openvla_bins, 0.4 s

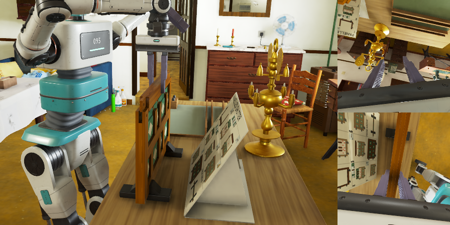R -37 -75 1126, -2 96 28, -99 -6 13, 25. L 65 -354 1490, 71 70 8, -10 -1 100, 55. Base. Camera 546, 3 -96 -29

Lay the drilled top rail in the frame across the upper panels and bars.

126 147 133 128 128 128 1 128 128 128 128 128 128 111 128 128 128
